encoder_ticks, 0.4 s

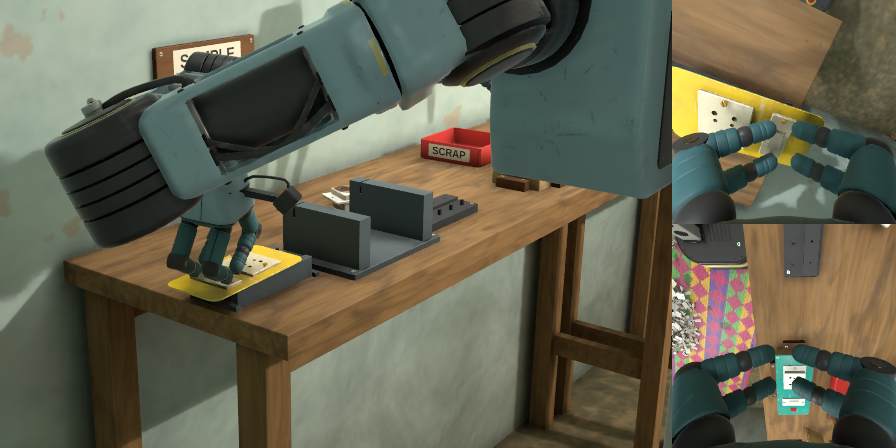R joints 104 91 -104 108 -90 89 -163, 394 -432 144, 0 0 -100, 100 0 0, 14, tips 19 -15 109, 19 15 109, -19 15 109, -19 -15 110. L joints 55 44 -72 113 -121 89 174, 438 155 31, 12 -3 -99, -34 94 -7, 12, tips 19 14 109, 19 -14 109, -19 -14 109, -19 14 109. Torso joints 674. Base. Camera -313 898 434, 59 -75 -31, -79 -62 0
3226,3088,860,3278,1025,3059,190,14,19,-15,109,19,15,109,-19,15,109,-19,-15,110,2679,2549,1233,3329,675,3060,4028,12,19,14,109,19,-14,109,-19,-14,109,-19,14,109,674,0,0,2048

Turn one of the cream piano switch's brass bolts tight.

3226,3088,859,3278,1025,3059,190,13,19,-15,109,19,15,109,-19,16,109,-19,-15,110,2675,2546,1229,3321,670,3054,4026,13,19,14,109,19,-15,109,-19,-15,109,-19,15,109,674,0,0,2048
